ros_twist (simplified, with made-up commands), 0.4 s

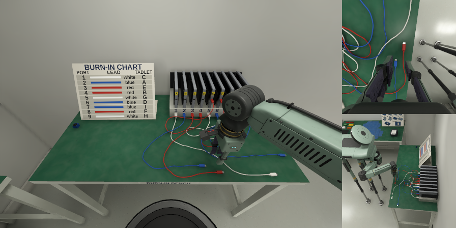R 489 -171 909, 1 -1 -100, -100 -5 -1, 29. Base. Head 0 43. Camera 238 0 1353, 73 0 -69, 0 -100 0

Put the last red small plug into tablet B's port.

twist: {linear: {x: -0.029, y: -0.006, z: -0.132}, angular: {x: 0.02, y: 0.01, z: -0.10}}
gripper: {position: 0.029}
cmd_vel: {linear: {x: 0.000, y: 0.000}, angular: {z: 0.000}}
head: {pan: 0.00, tilt: 0.00}
